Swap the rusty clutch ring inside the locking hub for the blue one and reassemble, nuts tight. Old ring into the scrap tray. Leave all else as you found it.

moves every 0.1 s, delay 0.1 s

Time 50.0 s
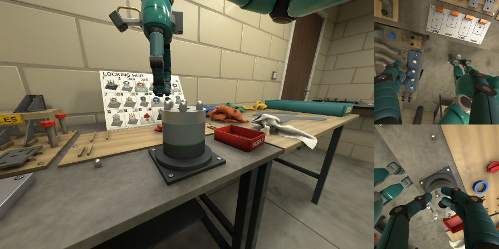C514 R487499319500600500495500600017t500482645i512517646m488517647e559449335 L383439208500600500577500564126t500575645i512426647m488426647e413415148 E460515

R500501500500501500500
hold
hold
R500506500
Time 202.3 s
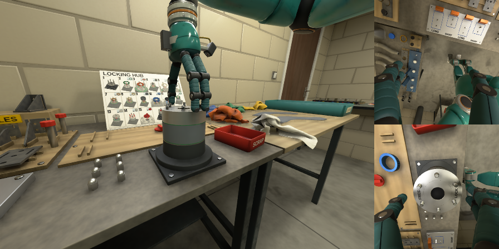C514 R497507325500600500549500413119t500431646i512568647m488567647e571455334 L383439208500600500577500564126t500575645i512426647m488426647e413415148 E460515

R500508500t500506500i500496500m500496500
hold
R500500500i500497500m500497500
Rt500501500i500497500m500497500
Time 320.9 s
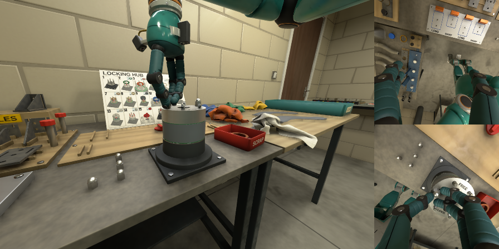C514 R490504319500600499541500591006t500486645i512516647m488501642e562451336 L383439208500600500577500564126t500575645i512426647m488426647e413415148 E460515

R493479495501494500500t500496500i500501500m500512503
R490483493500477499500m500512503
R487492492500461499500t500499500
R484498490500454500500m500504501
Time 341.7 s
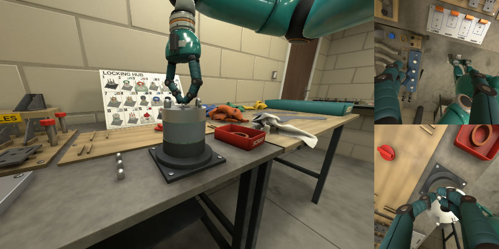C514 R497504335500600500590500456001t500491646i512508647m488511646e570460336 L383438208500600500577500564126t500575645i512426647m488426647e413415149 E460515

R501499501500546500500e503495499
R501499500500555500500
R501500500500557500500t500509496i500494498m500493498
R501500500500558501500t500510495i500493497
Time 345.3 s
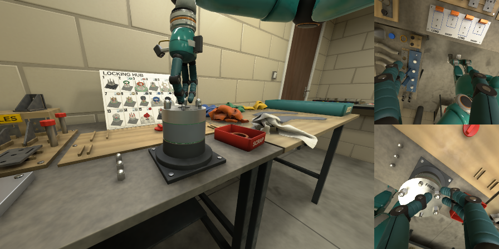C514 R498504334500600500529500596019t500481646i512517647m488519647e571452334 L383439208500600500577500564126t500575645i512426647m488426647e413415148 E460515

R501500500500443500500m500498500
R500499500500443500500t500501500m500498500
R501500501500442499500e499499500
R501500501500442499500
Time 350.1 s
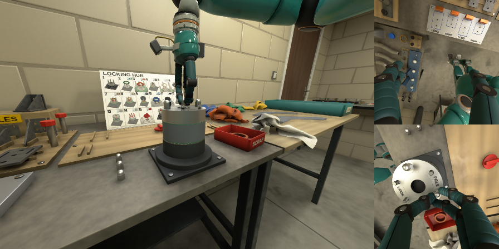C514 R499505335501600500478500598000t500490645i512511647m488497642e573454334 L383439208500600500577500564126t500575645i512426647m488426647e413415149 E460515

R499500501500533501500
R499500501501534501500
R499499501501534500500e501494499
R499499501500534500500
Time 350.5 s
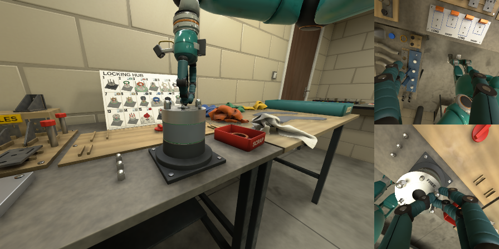C514 R499505334500600500528500596000t500490645i512511647m488497642e573453334 L383439208500600500577500564126t500575645i512426647m488426647e413415149 E460515

R499499501500531500500
R500499502500519500500
R500500503500507500500
hold
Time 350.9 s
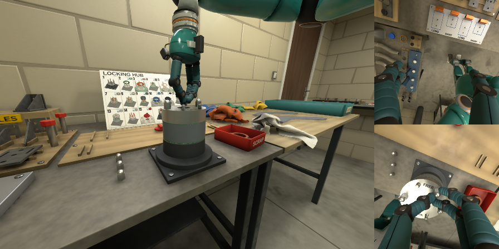C514 R499505334500600499560500580000t500490645i512512647m488497642e573452333 L383439208500600500577500564126t500575645i512426647m488426647e413415149 E460515

hold
R500500501500500500500
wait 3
R500500500
hold
hold
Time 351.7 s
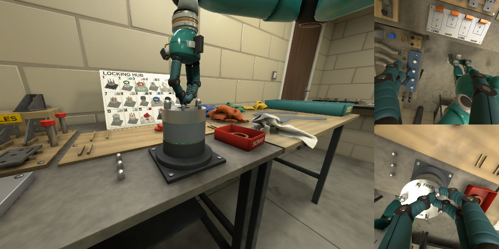C514 R499505333500600500560500580000t500490645i512512647m488497642e573452333 L383439208500600500577500564126t500575645i512426647m488426647e413415148 E460515

Ri500480491
Rt500513494i500486494m500497498
R500499502500502500500t500504499i500496499m500499500
R501499503t500499500i500501500m500501500
Rt500498500i500502500m500502500
R500499502500500500500t500498499i500504500m500504500
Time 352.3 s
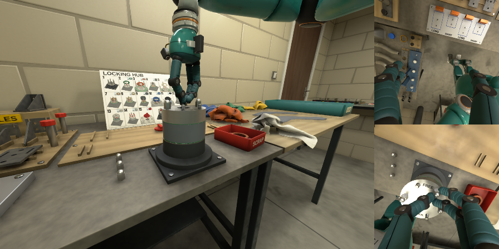C514 R499505334500600500561500579001t500488646i512513647m488498642e573452334 L383439208500600500577500564126t500575645i512426647m488426647e413415149 E460515

Rt500497499i500505500m500506501
R498497501t500497499m500510502
R494486498501498500500t500496499i500502499m500512503
R488478494500490500500i500500499m500511503
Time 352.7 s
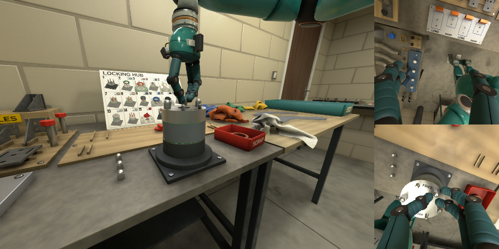C514 R498503334500600500561500579010t500484645i512517647m488505643e572452333 L383439208500600500577500564126t500575645i512426647m488426647e413415148 E460515

R479484490500472500500t500499500m500508502
R472493486500457500500t500500501m500505502
R466498484500450500500m500503501
R464500483500449500500e461504505
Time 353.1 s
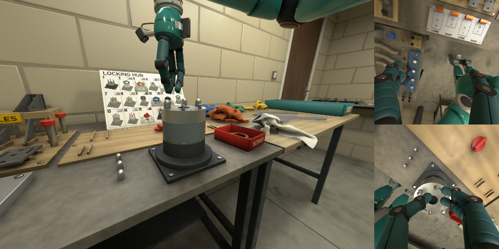C514 R488497329500600500517500598017t500482645i512517646m488515646e563451336 L383439208500600500577500564126t500575645i512426647m488426647e413415148 E460515

R465504484500449500500e462506503
R467508486500449500500m500501500e464507501
R472515489500449500500
R477522493500449501500
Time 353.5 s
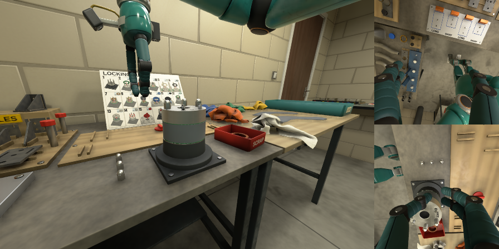C514 R473500323501600500443500582017t500482646i512517646m488516646e546454337 L383439208500600500577500564126t500575645i512426647m488426647e413415148 E460515

R480528496500448501500
R481530498500448500500
R482531498500449500500
R483531498500450500500e485516498
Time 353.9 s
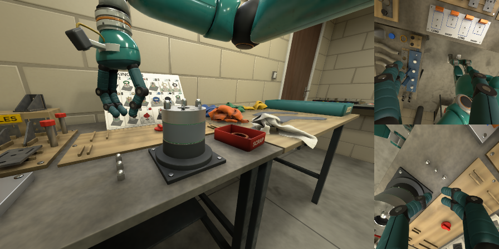C514 R464512321501600500402500518017t500482646i512517646m488516646e537462337 L383439208500600500577500564126t500575645i512426647m488426647e413415148 E460515

R486532498500455500500e489515498
R489532499500464501500e492516499
R494531499500476501500
R498524500500487500500
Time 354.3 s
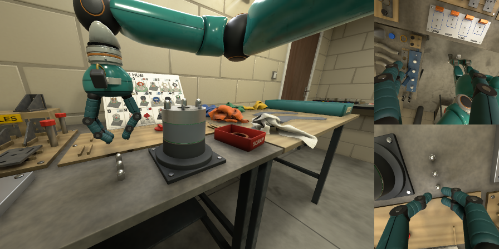C514 R458526320500600500409500458017t500482646i512517646m488516646e531469336 L383439208500600500577500564126t500575645i512426647m488426647e413415148 E460515

R500512500
R500504500500499500500
R500500500
hold
R501501500
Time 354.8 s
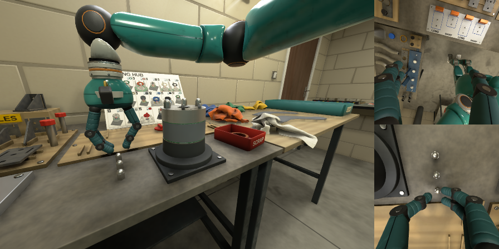C514 R458531320500600500413500451017t500482646i512517646m488516646e531473336 L383438208500600500577500564126t500575645i512426647m488426647e413415149 E460515

R500508500
R500514500
R500516501
R500513501t500505500i500495500m500495500
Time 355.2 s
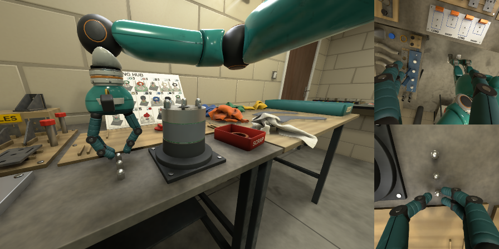C514 R458535320500600500413500451017t500482646i512517646m488516646e531475336 L383438208500600500577500564126t500575645i512426647m488426647e413415149 E460515

R500507500
Rt500505500
Rt500505500i500495500m500495500
Rt500505500i500495500m500495500
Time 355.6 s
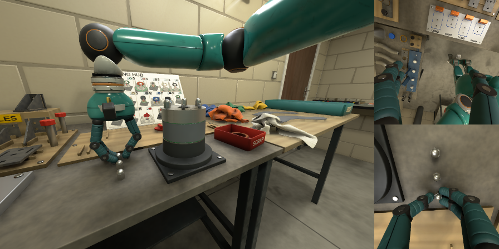C514 R458538321500600500413500451008t500487646i512512646m488512646e531476336 L383438208500600500577500564126t500575645i512426647m488426647e413415149 E460515

Rt500505500i500495500m500495500
Rt500500499i500500499m500495500
Rt500503499i500498499m500498499
Rt500506497i500496498m500497498
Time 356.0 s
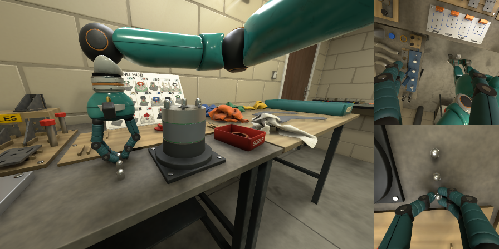C514 R458537321500600500413500451004t500489646i512510647m488509647e531476336 L383438208500600500577500564126t500575645i512426647m488426647e413415149 E460515

Rt500509496i500494498m500496497
R500497500500499500500i500494498m500495498
R500484500500497500500t500507497
R501470500500492500500
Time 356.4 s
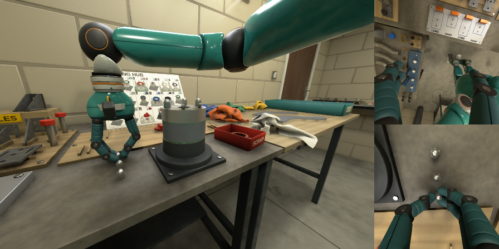C514 R458536321501600500413500450001t500491645i512510646m488509646e531476336 L383438208500600500577500564126t500575645i512426647m488426647e413415149 E460515

R503462501500480500500m500494498
R506461501500469500500
R510465501500460500500e508480501
R513470502500455500500e512482502
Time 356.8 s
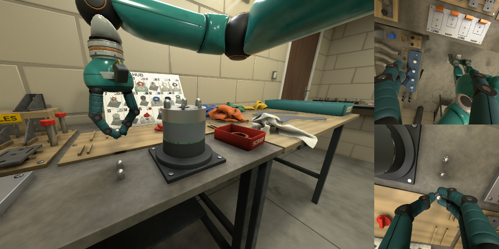C514 R460520321500600500436500423001t500490645i512510646m488508647e532469337 L383438208500600500577500564126t500575645i512426647m488426647e413415149 E460515

R514472502500453500500e513485502
R515472501500453500500
R516470502501453500500
R518473501501453499500
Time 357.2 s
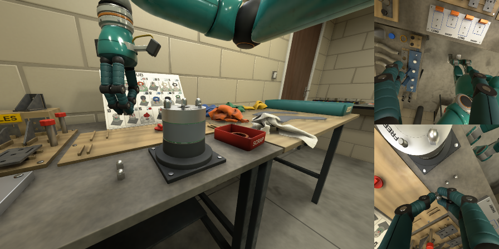C514 R467507322499600500501500400001t500490645i512510646m488508647e538462337 L383438208500600500577500564126t500575645i512426647m488426647e413415149 E460515

R520476499500453499500
R525480497500453500500e523483499
R534488494500455500500e534484499
R541494490500457499500e537490498
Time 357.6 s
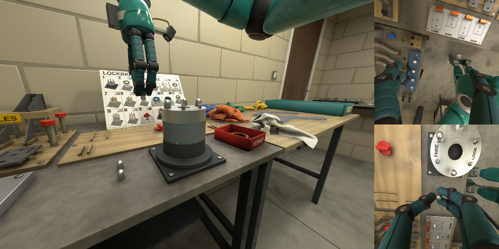C514 R477498321499600501566501425001t500490645i512509646m488508647e546457338 L383439208500600500577500564126t500575645i512426647m488426647e413415148 E460515

R543501487500458499500
R539503488500461500500
R527509492499475499500
R515511496499490499500
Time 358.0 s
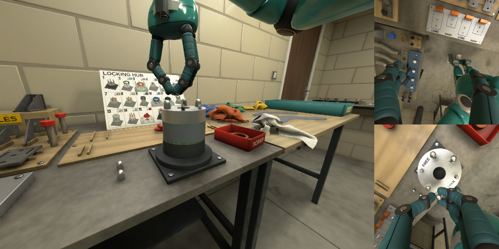C514 R494498315499600501597501475001t500490645i512509646m488508647e563455336 L383439208500600500577500564126t500575645i512426647m488426647e413415148 E460515

R506508498
hold
hold
hold
hold
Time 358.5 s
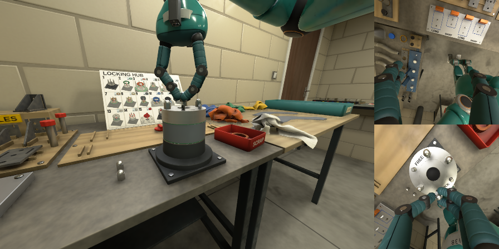C514 R497501314500600500598500479001t500490645i512509646m488508647e567456336 L383439208500600500577500564126t500575645i512426647m488426647e413415148 E460515

R499501499
R499502498
R500504499
R500505500
R500505500
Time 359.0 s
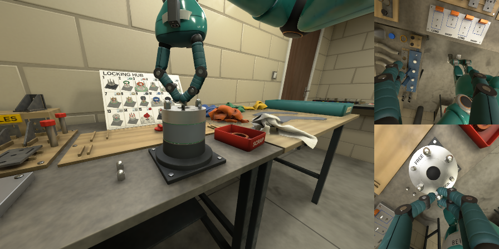C514 R497502314500600500598500479001t500490645i512509646m488508647e567456336 L383439208500600500577500564126t500575645i512426647m488426647e413415148 E460515

R500505500
R500506500
R500504500
R500502500
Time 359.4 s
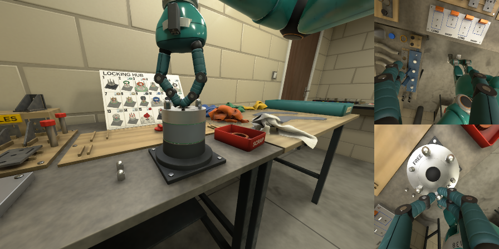C514 R497504314500600500598500479001t500490645i512509646m488508647e567457336 L383439208500600500577500564126t500575645i512426647m488426647e413415148 E460515

hold
R500500500
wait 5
R500500500500504500500
R500500501500524500500t500509497i500492497m500493497
R500501502500545500500
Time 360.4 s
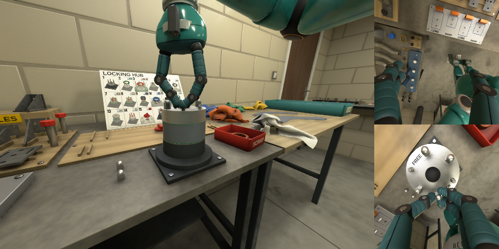C514 R497504314500600500597500476001t500490645i512509646m488508646e567457336 L383439208500600500577500564126t500575645i512426647m488426647e413415148 E460515

R501501502500555500500m500492496
R501500501500557500500t500509496
R501501501500557500500e502493498
R501501500500557500500
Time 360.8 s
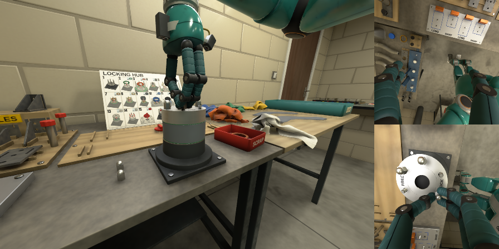C514 R497505315500600500554500416000t500491646i512509646m488508646e567456336 L383439208500600500577500564126t500575645i512426647m488426647e413415148 E460515

R501500500500557500500
R501500500500557500500
R501500499500557500500
R501500499500557500500e503492498
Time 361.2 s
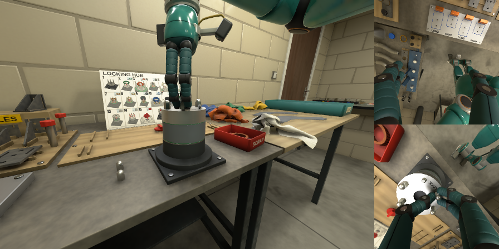C514 R497505315500600500471500404000t500491645i512509646m488507646e568454335 L383439208500600500577500564126t500575645i512426647m488426647e413415148 E460515

R501501499500557500500
R500500498500557500500
R500500498500557501500
R500501498500557501500
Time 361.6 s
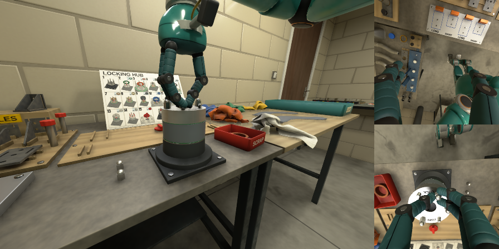C514 R498504314501600500408500460001t500490646i512508646m488507646e569451334 L383439208500600500577500564126t500575645i512426647m488426647e413415148 E460515

R499501498500557500500
R499500499500557500500e499495499
R498500499500557500500
R498501499500557500500
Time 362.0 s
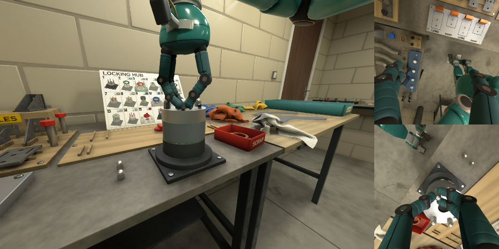C514 R498505314500600500410500543000t500490646i512508646m488507646e569450334 L383439208500600500577500564126t500575645i512426647m488426647e413415148 E460515

R498501499500557500500
R498500499500557500500e499493500
R498500500500557500500
R498500500500557501500
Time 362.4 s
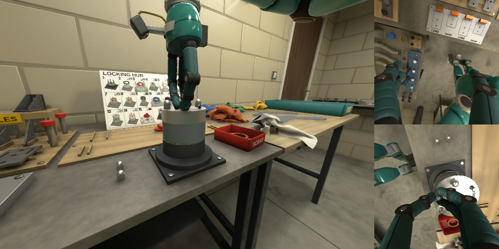C514 R498505313500600500475500597000t500490646i512508646m488507646e569448334 L383439208500600500577500564126t500575645i512426647m488426647e413415148 E460515

R498500501500557501500
R498501501500553500500
R498500501500533500500
R499500501500512500500
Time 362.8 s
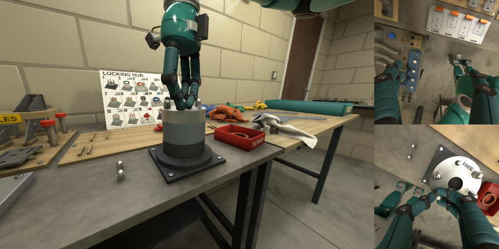C514 R497505313500600500555501583000t500490645i512508646m488507646e569447333 L383439208500600500577500564126t500575645i512426647m488426647e413415148 E460515

hold
hold
R499499501500500500500t500508497i500495498m500495498
R499498501500501500500t500503499i500498499m500498499
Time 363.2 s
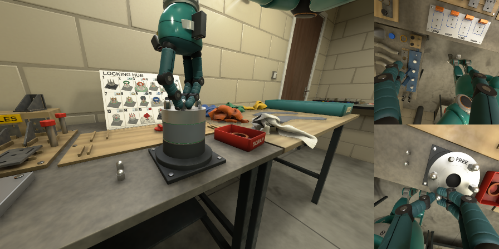C514 R497505313500600499564501577000t500490645i512508646m488507646e569447333 L383439208500600500577500564126t500575645i512426647m488426647e413415148 E460515

R500499501501500500500t500499500i500501500m500501500
R500499501501494500500t500498500i500502500m500502500
R500499501500474500500t500497500i500503500m500503500e501498499
R501499500500453500500t500496500i500504500m500504500
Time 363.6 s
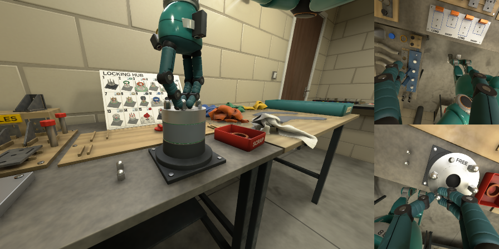C514 R497504314500600500558500582005t500488646i512510646m488509646e569447333 L383439208500600500577500564126t500575645i512426647m488426647e413415148 E460515

R501499500500444500500t500494499i500506500m500507500
R501500500500443499500m500507500
R501500501500443499500t500497500
R500500501500442500500m500502500e502502501
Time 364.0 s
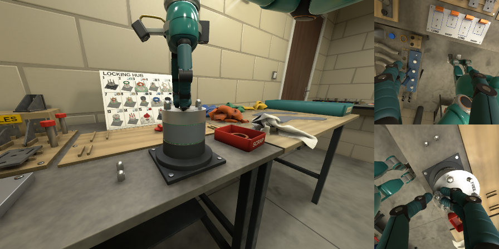C514 R497504314500600500479500598016t500482645i512515646m488516646e569448333 L383439208500600500577500564126t500575645i512426647m488426647e413415148 E460515

R501500500500442500500
R501500500500442500500m500499500
R501500501500442499500
R500500501500443499500
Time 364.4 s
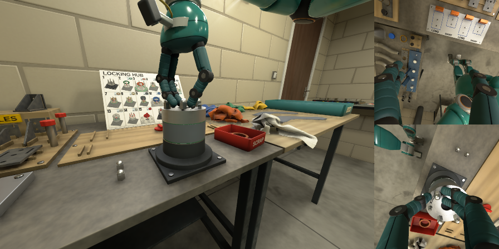C514 R498504314500600500411500546018t500482646i512516646m488517646e569450334 L383439208500600500577500564126t500575645i512426647m488426647e413415148 E460515

R500500501500443500500e500501500
R500500501500442500500
R500500501500442500500
R499501501500442500500
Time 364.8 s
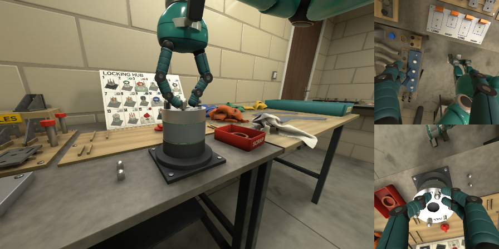C514 R498504314500600500408500462018t500482646i512516646m488517646e569451334 L383439208500600500577500564126t500575645i512426647m488426647e413415148 E460515

R499500501500443500500
R499500501500443500500e498501500
R499500500500442500500
R499500500501442500500
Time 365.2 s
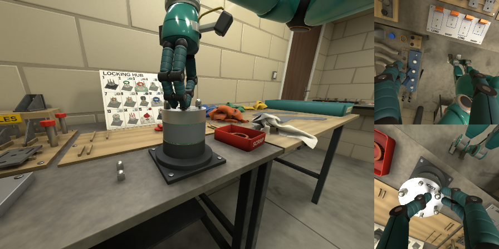C514 R497504315500600500470500405017t500482646i512516646m488517646e569454335 L383439208500600500577500564126t500575645i512426647m488426647e413415148 E460515

R499501500501443500500
R499500500500443500500
R499500500500442499500
R499500499500442499500e497504502
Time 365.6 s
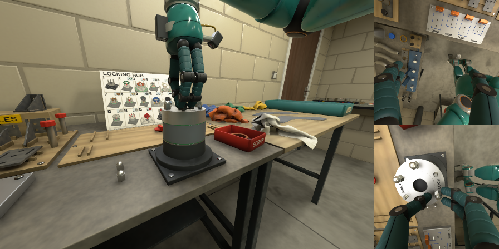C514 R497504315500600500553500415017t500482646i512516646m488517646e568456335 L383439208500600500577500564126t500575645i512426647m488426647e413415148 E460515

R499500499500443500500
R499500499500447500500t500505500i500496500m500497500
R500500499500467500500t500506500i500495500m500496500
R500501500500488500500t500506500m500496500
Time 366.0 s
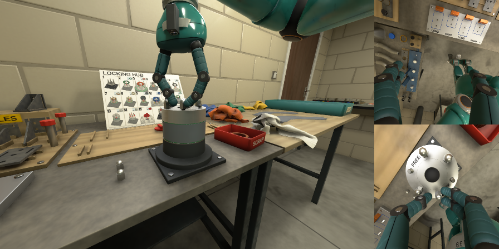C514 R496504314500600500598500479014t500484646i512515647m488515646e567458336 L383439208500600500577500564126t500575645i512426647m488426647e413415148 E460515

Rt500506500i500495500m500496500
Rt500506500i500495500m500496500
Rt500506500i500495500m500496500
Rt500500499i500495500m500501500
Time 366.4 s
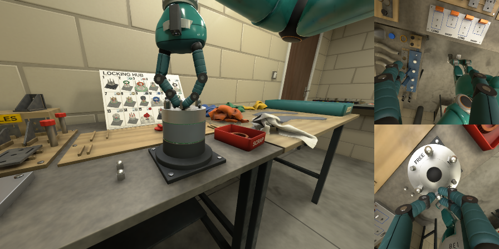C514 R496504314500600500599500484003t500490647i512510647m488511647e566459336 L383439208500600500577500564126t500575645i512426647m488426647e413415148 E460515

Rt500503499i500498500m500499500
Rt500507497i500496498m500496498
Rt500511496i500494497m500493498
R500500500500504500500t500510496
R501500500500524500500t500509496m500494498e503495499
R501500501500546500500
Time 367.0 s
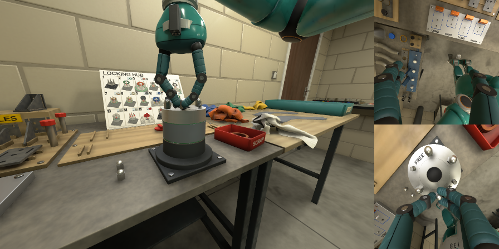C514 R496504314500600500598500481001t500491646i512508647m488511647e566459336 L383439208500600500577500564126t500575645i512426647m488426647e413415148 E460515

R501500501500555500500t500509496i500494497
R501500500500557500500t500510495m500493497
R501500500500558500500t500511495i500493497e502492498
R501500500500558500500
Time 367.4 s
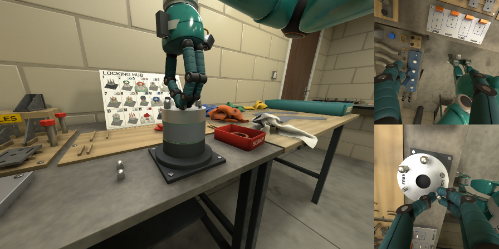C514 R497504315500600500558500419001t500491646i512508647m488510646e567456336 L383439208500600500577500564126t500575645i512426647m488426647e413415148 E460515

R501499499500557501500m500493497
R501499499500557501500
R501500498500558500500
R500499498500558500500e502494499
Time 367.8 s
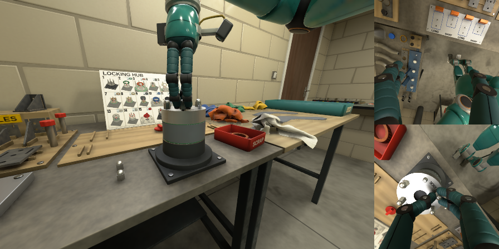C514 R498504315500600500475500403001t500491646i512508646m488510646e569454335 L383439208500600500577500564126t500575645i512426647m488426647e413415148 E460515

R500499498500558501500
R499500498500558501500
R499500498500557500500
R498499499500557500500e499493499
